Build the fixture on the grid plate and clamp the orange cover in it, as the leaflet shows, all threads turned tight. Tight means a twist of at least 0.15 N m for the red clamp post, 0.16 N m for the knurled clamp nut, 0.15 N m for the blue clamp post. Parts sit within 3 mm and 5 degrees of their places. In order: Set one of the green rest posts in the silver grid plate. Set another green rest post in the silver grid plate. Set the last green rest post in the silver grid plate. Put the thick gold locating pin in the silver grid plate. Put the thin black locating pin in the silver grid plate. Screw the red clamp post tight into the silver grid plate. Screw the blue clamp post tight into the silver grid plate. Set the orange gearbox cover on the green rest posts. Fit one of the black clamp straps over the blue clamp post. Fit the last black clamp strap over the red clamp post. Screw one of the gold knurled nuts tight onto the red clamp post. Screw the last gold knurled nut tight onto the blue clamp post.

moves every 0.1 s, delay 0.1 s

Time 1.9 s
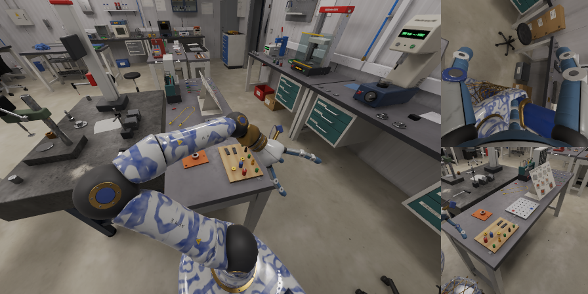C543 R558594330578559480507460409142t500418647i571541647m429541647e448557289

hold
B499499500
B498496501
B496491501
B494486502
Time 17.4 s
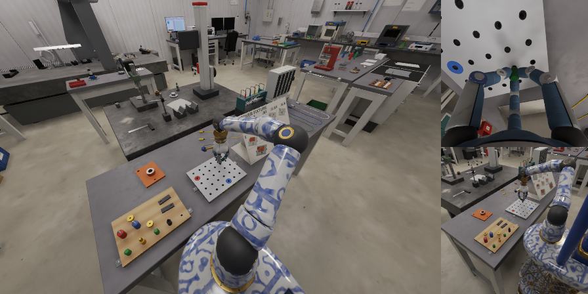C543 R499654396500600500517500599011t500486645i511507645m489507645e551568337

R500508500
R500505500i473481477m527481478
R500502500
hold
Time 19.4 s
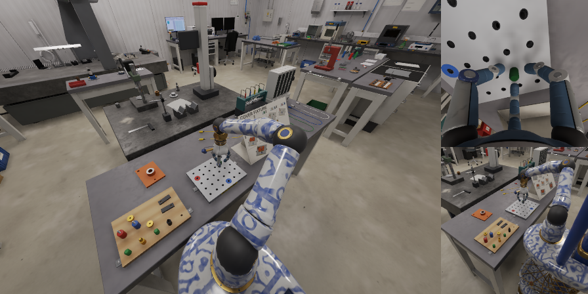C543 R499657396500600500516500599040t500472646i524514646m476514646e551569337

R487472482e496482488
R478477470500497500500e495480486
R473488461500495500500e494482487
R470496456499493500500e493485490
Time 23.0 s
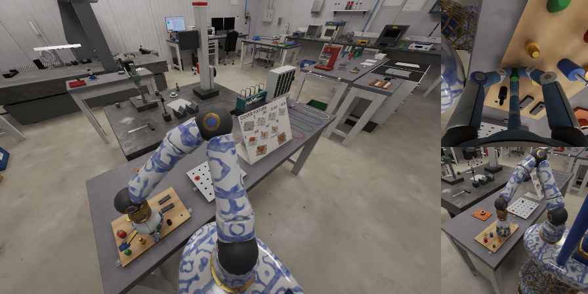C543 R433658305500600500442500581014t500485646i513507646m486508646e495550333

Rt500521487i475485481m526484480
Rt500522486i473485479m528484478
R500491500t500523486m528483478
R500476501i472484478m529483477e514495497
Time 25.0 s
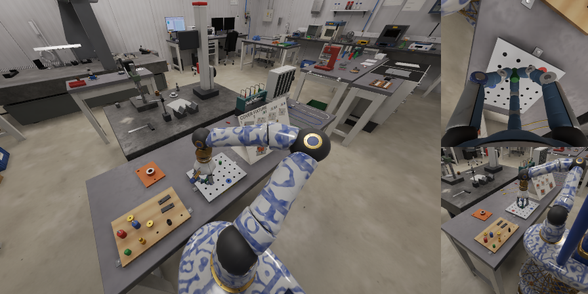C543 R485641355499600499442500581011t500487645i511507645m487507645e560565326

R538506538e516515496
R534516534e513516500
R526524526e510516503
R514528514e506515506
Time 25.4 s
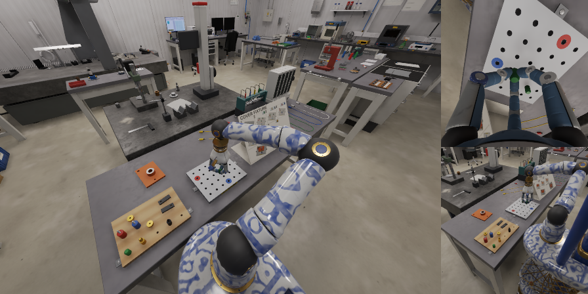C543 R501644370499600499442500581011t500487645i511507645m487507645e567572324

R504523504
R500511501
R500503500
hold
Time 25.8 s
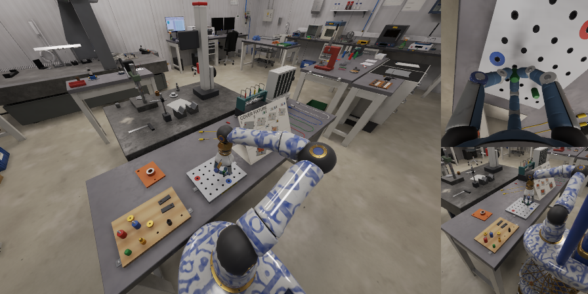C543 R504653374500600499442500581011t500487645i511507645m487507645e569577326

hold
R500502500
R499505500501499500500
R499507500
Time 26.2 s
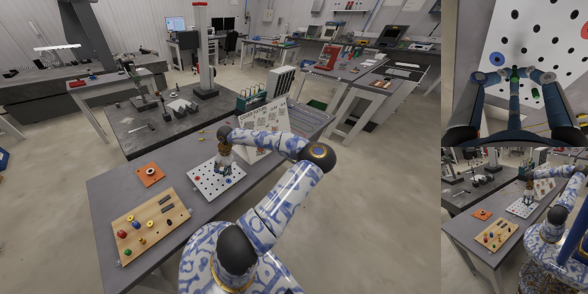C543 R504654374500600500442500581011t500487645i511507645m487507645e569577326

R500508499
R500509500i473485479m528482477
R500509500
hold
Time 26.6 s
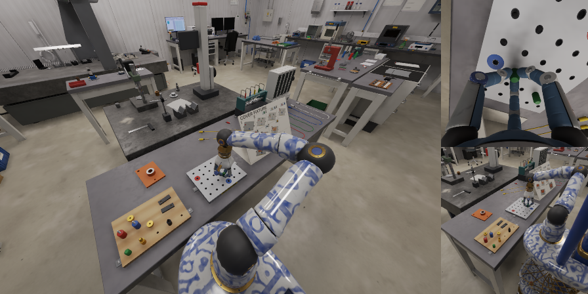C543 R504658374500600501441500581011t500487645i511507645m487507645e569578327

R500502500
R500501500
hold
Rt500518490i478488485m523485484
Rt500506497i492495496m508494496
Rt500499500i501500500m499500500
Rt500499500i501501500m499501500
Rt500499500i501501500m499501500
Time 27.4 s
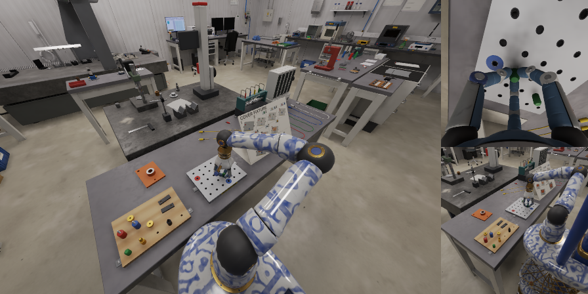C543 R504658374500600501441500581013t500486645i512507645m486507646e569578327

Rt500498500i501501500m499501500
Rt500494500i505503500m495503500
Rt500487500i511506500m490506500
Rt500489501i510505501m492505501
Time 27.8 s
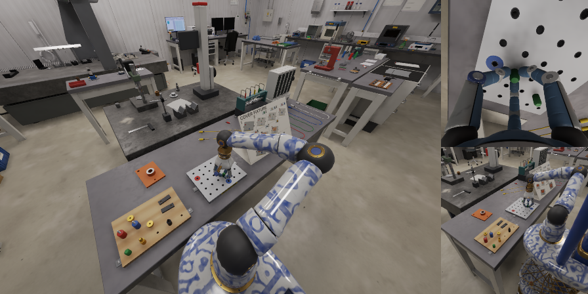C543 R504659374500600501441500581019t500483646i514509646m484509646e569578327

hold
hold
R500499500
R500497500
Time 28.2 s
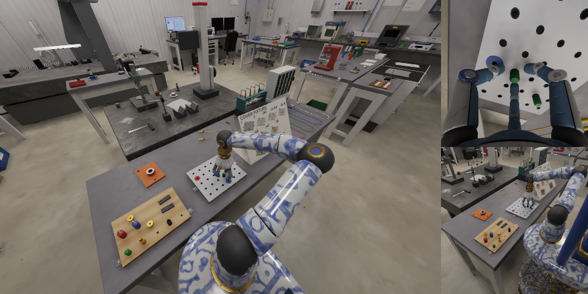C543 R504659374500600501441500581039t500472646i524514646m476514647e569578327

R500489500
R498480498e499493495
R489474489e496488495
R478473479e491484497
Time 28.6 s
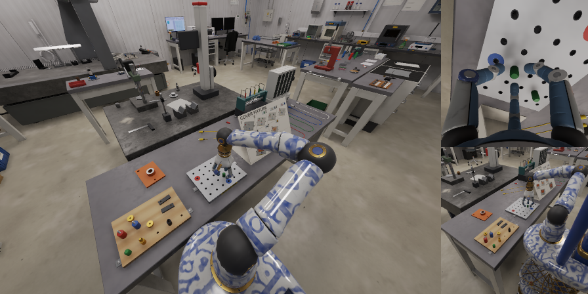C543 R504654374500600501441499581039t500472647i524514646m476514647e569576326

R468482469e486483501
R463493464499500500500e483485506
R461499462e479486510
R460500461e476486512
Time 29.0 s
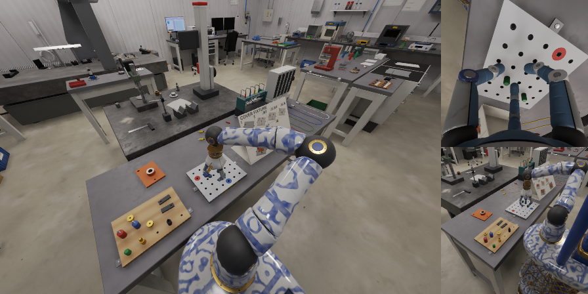C543 R492646362501600501441499581039t500472647i524514646m476514647e564569326

R459499461e472486513
R459499460e468486514
R459499461e465486513
R460499461499501500500e461486512
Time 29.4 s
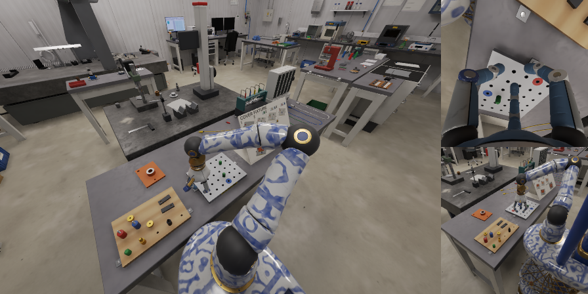C543 R475646346501600501441499581039t500472647i524514646m476514647e552563331

R460500461e457486511
R459499462e455486509
R459499462e453487506
R459499461e450488503
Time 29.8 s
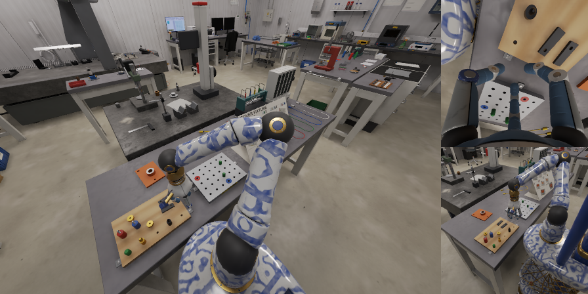C543 R458646330501600501442500581039t500472647i524514646m476514647e534556335

R459499462e449489500
R459499462e448491497
R458499462e448494495
R458499461e449497492
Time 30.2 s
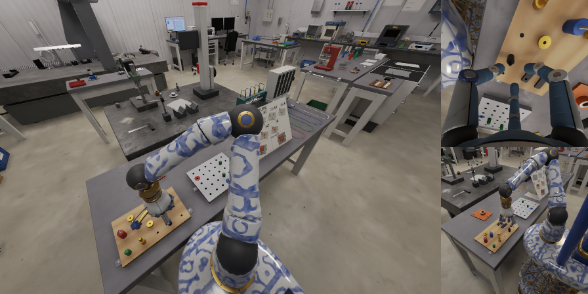C543 R441645314501600501442500581039t500472647i524514646m476514647e512551335

R459499461e449500490
R459499461e450503489
R460502463e451506488
R464507466e454509488
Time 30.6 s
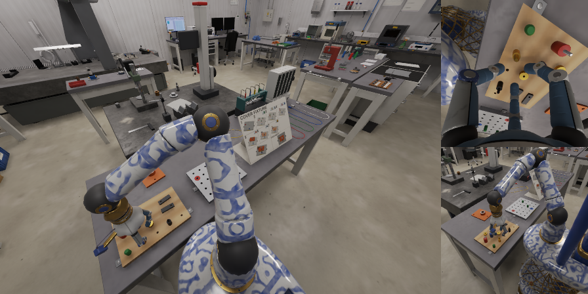C543 R425645300501600501442500581039t500472647i524514646m476514647e490551331

R474515476
R486520487
R495514496
R499505499
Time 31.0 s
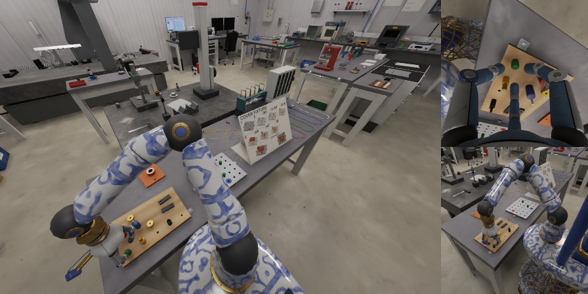C543 R412651288501600501442500581039t500472647i524514646m476514647e474555328

hold
hold
R500507501t500503500i498499500m503498500
R501514501t500508500i493496500m508496500
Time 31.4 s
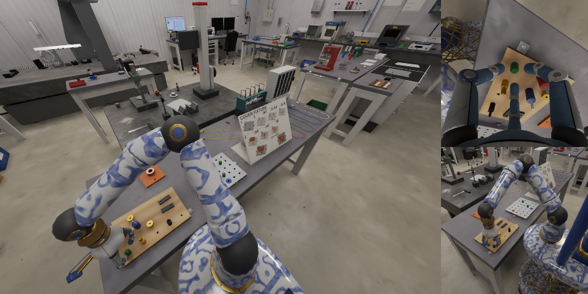C543 R412652287500600500442500581039t500472647i524514646m476514647e474555328

R501516501t500512500i490494500m511494500
R501513500t500512500i490494500m510494500
R500508500t500504499i494497498m506496498
R500503500t500514493i481489490m519489489
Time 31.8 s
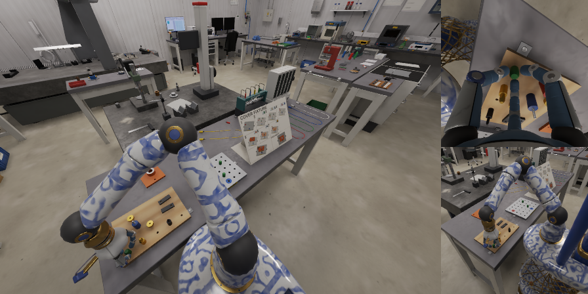C543 R412658287500600500442500581019t500483647i516509647m485509647e471557328

Rt500505498i494497497m507496497
Rt500514494i484491491m517491491
Rt500523487i473485481m527485480
R500497500t500526483i469482475m532482474
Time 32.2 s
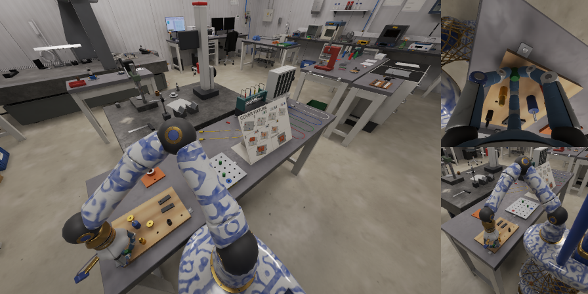C543 R412659287500600500442500581013t500486646i513507646m488507646e471557328

R500485501t500523486i471483478m529483477e507497502
R502471503t500521487i473484480m527485479
R509465513t500520488i474485481m526485480
R517468524t500519489i475485482m525486481
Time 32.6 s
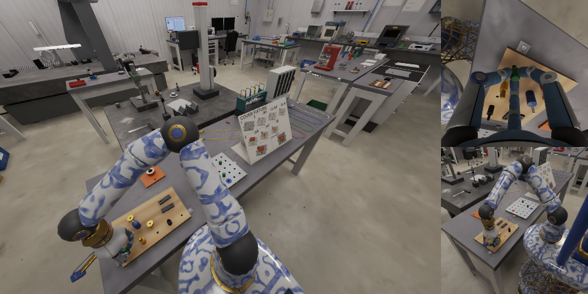C543 R412653288500600500442500581011t500487645i513507646m489507646e474555328

R525481535i476485483m525486482e541492512
R529493541e543498516
R531499544e544501516
R531500544
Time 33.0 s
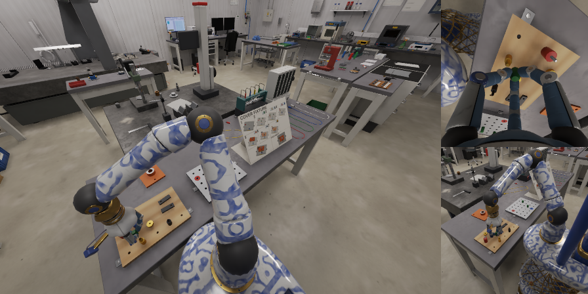C543 R422644301499600500442500581011t500487645i513507646m489507646e491551332

R532500545t500518490m524486483
R532500545e543505509
R532500544e542508509
R531500544i477486484m524487483
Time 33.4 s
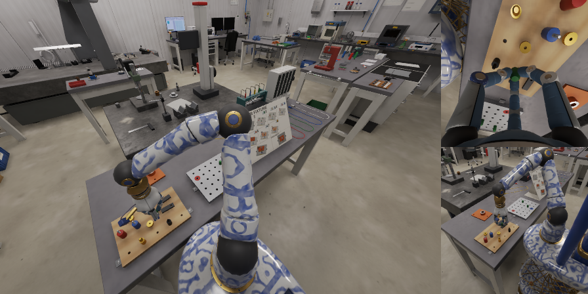C543 R435644320500600500442500581011t500487646i513507646m489507646e510552336

R530500544500500500500
R531500545e536510502
R531500545t500518490m523487484e534512502
R530500544i478486485e530512501
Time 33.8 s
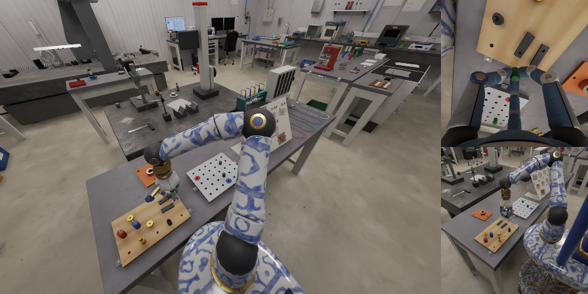C543 R448644339499600499442500581011t500487646i513507646m489507646e527556338

R531500544e527511500
R531500544e525511499
R531500545e522512499
R530501545e519512500
